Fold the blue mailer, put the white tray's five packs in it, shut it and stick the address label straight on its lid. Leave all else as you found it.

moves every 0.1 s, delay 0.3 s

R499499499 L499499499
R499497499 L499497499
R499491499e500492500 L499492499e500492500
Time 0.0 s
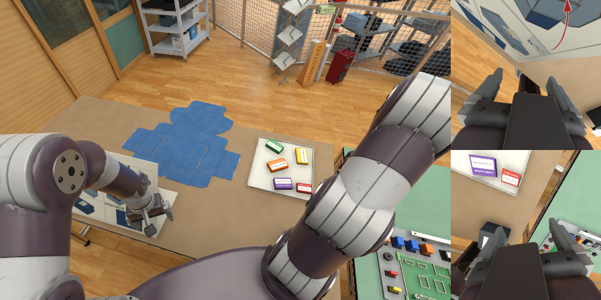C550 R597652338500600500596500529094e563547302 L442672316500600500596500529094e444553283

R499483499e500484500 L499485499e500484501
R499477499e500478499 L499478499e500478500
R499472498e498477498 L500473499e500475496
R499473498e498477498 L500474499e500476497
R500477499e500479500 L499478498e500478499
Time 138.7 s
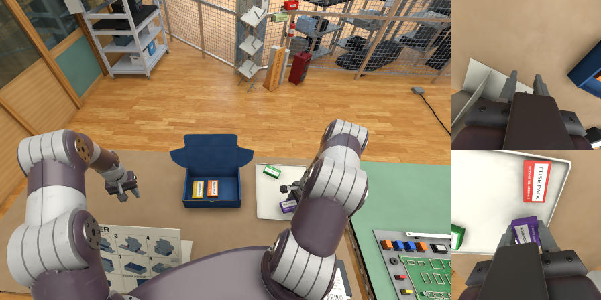C551 R571714353489599498528501404048e567589336 L405694349500600500595500532037e420580310

R439491521500467501500
R438496521500466501500
R437499519500467501500
R436499519500467501500
R436499520500466501500
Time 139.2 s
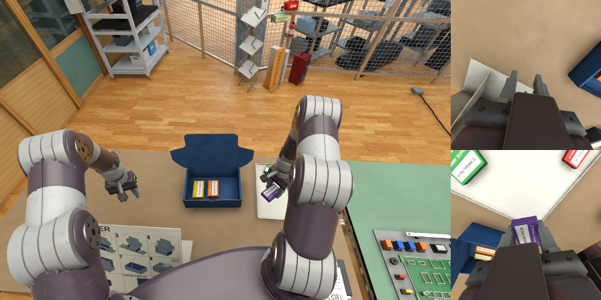C551 R544702361493599491571499430048e543581341 L406694349500600500595500532037e420580310

R438501520500466501500
R443513518500470502500
R452527516500475502500
R471545509501484501500
R489555503
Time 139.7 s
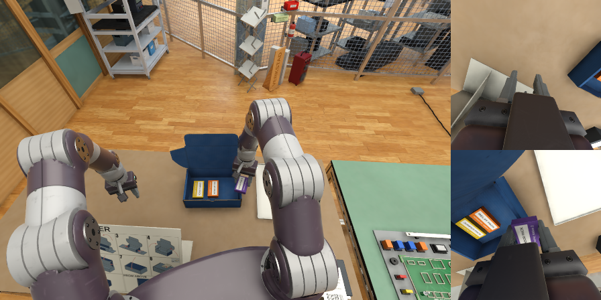C551 R513702372499599488598498482048e520589344 L406694349500600500595500532037e421580310

R499546499
R501528498501499501500
R501513499
R500507498501500500510
R500503499501501500508
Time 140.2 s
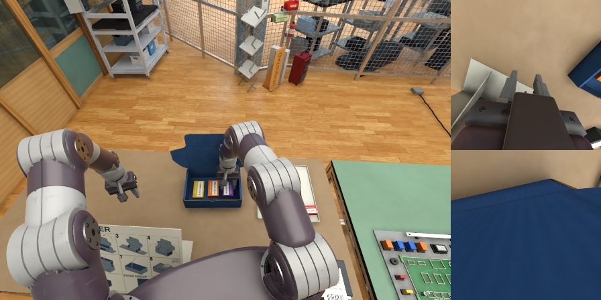C551 R502724375501599487600499501048e514610346 L406694349500600500595500532037e421580310

R500501499500500500500
hold
hold
hold
R500474499
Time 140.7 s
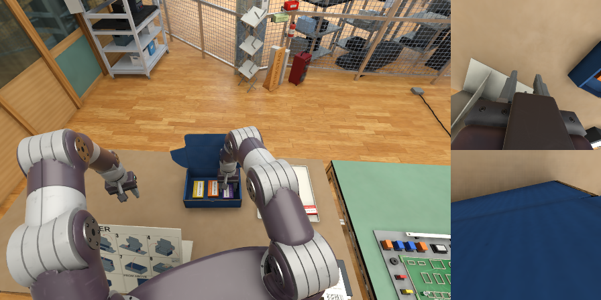C551 R502727375500599488600500501056e514612347 L406694349500600500595500532037e421580310

R501450499
R507440500501497501500
R517446499501493501500
R534463501503485502500
R550481504505478503503
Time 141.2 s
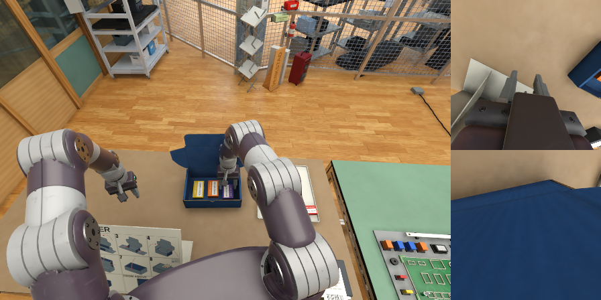C551 R502715375500599489600500502056e515598344 L406694349500600500595500532037e421580310

R558493510506474503500
R559497516506472503500
R557499523507472503500
R554501527507472503500
R552505529507472503500
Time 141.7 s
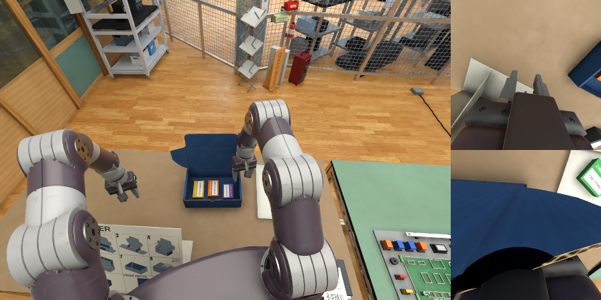C551 R524702379497600497594504535059e532586344 L406694349500600500595500532037e420580310

R552511530507472503500
R550518529507474502500
R545521526507476502500
R528515515505485501500
R512506505503494500500
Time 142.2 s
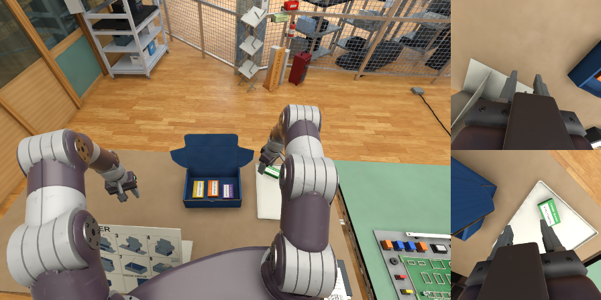C551 R551705393490599504565503576059e551598347 L406694349500600500595500532037e420580310

hold
hold
hold
hold
R499515499500500500503
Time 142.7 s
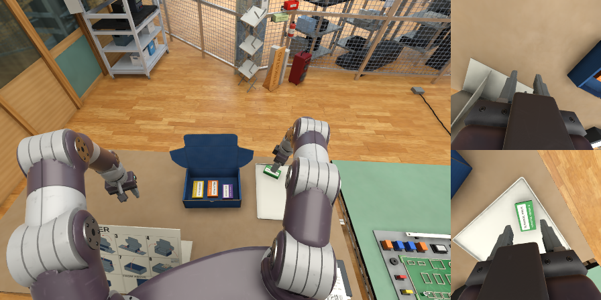C551 R560710399487599508550500587059e556605347 L406694349500600500595500532037e420580310

R498531498
R498538497
R499533498
R499522499
R499510499
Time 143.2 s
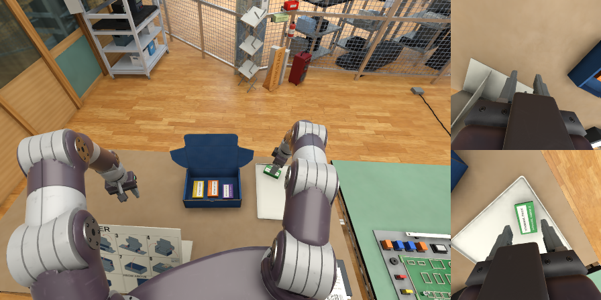C551 R560719399487599507550500587062e556614348 L406694349500600500595500532037e420580310

hold
R500500498
hold
R500499499500501500473
hold
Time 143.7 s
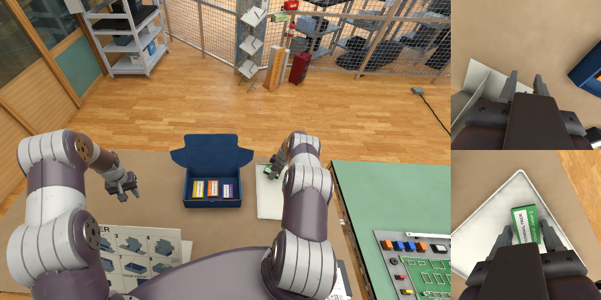C551 R560727399487599508550500587062e556621348 L406694349500600500595500532037e420580310

hold
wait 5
R499498498
hold
hold
hold
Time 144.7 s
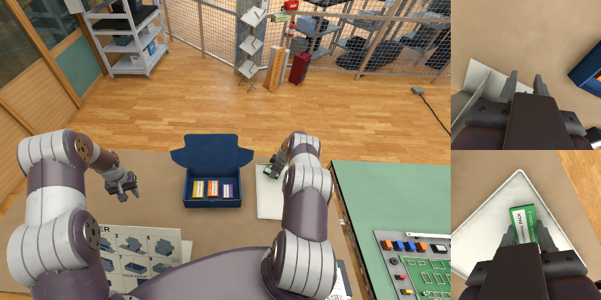C551 R560727399487599508551500586044e556621348 L406694349500600500595500532037e420580310

R498474497
R495450494501502500500
R488439488500505500500
R480443480499508501500
R474449474499511501500
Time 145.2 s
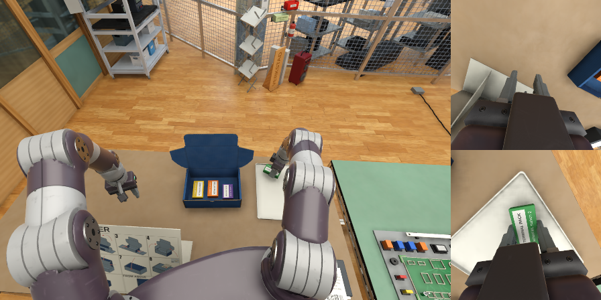C551 R559718398487599509552499586044e555610347 L406694349500600500595500532037e420580310

R470455470499514500500
R466463465498516500500
R462469462498517501500
R457476462499519501500e471465484 Le500501500
R453483466499520501500
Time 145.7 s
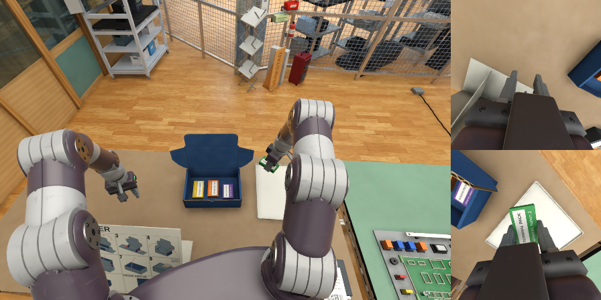C551 R546693385490599512569498572044e547580339 L406694349500600500595500532037e420580310

R447493474499521501500
R443503483500521501500
R441511492500521501500
R441517499500520501500
R442521503500519501500
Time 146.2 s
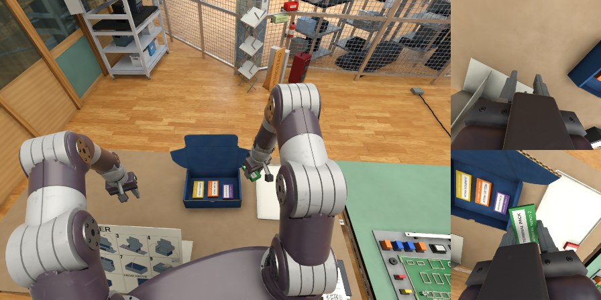C551 R521688371494599515590499543044e529569334 L406695349500600500595500532037e420581311

R443524504500518501500
R447530503500517501500
R454536503501515501500
R471546502501510501500
R487552499501505501500
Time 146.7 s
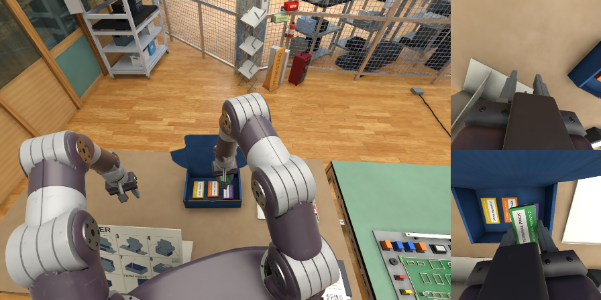C551 R493700372500599515599499511044e507582336 L406695349500600500595500532037e421581310

R497543498
R500526499
R501513499
R501507498500500501510
R500503498500500500508
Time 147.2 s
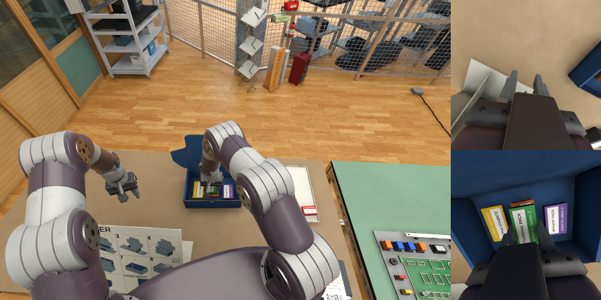C551 R485721373501599516600499501044e500602338 L406695349500600500595500532037e421581310

hold
hold
hold
hold
hold
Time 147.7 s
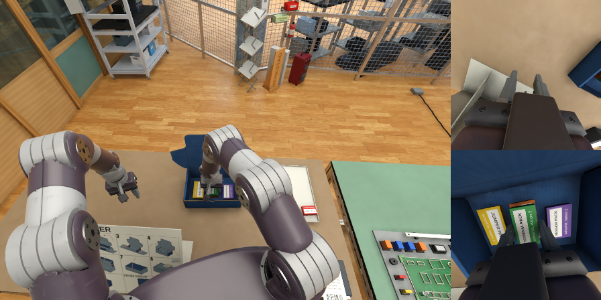C551 R485723373500599516600499501052e499604338 L406695349500600500595500532037e421581310

hold
R502500499
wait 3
R501473499
R504450500500501500500
R519446501500507501500
R537459500499514501500
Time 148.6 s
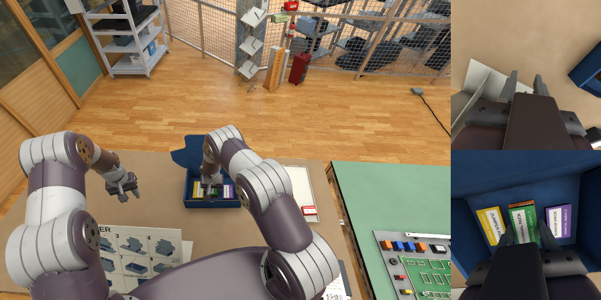C551 R485723373501599515600499501052e500601338 L406695349500600500595500532037e421581310

R553476501498520502500
R562491503497523502503
R566499503497525501500
R565500502498525501500
R565499499498525501500
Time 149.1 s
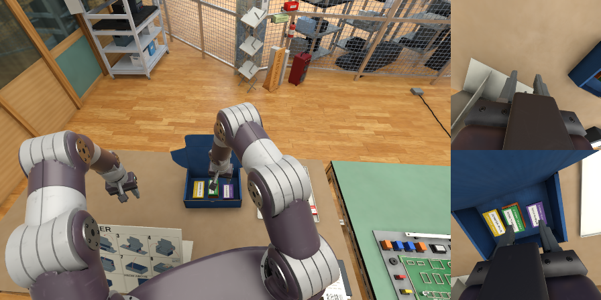C551 R501702374501599514598502480052e514583339 L406695349500600500595499532037e421581311

R565498497498525501500
R565498492498525501500
R564499488498526501500
R563499482498526501500
R561499478498525501503
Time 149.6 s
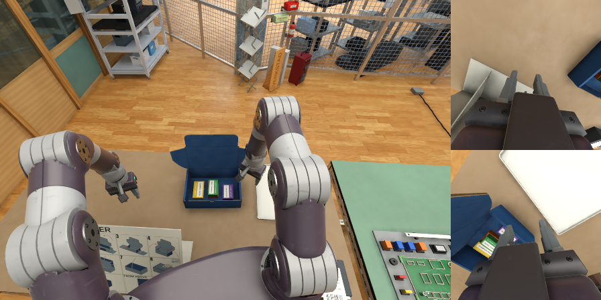C551 R534702374503600509580503440055e536582341 L406695349500600500595500532037e420581310

R560499473498525501500
R558500470498525501500
R557504469498525501500
R556511469498524501500
R553519470498523501500
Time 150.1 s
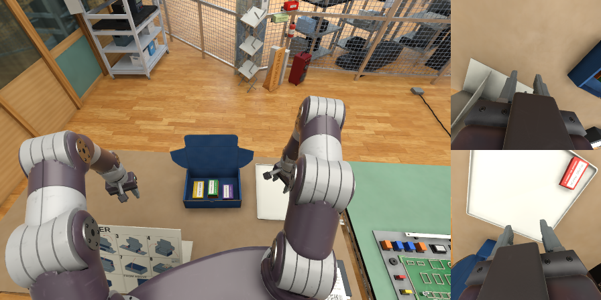C551 R565703364502600504545503411058e559581337 L406695349500600500595500532037e420581310

R549522472498522501500
R531515482498514500500
hold
R501499498500501499500
hold
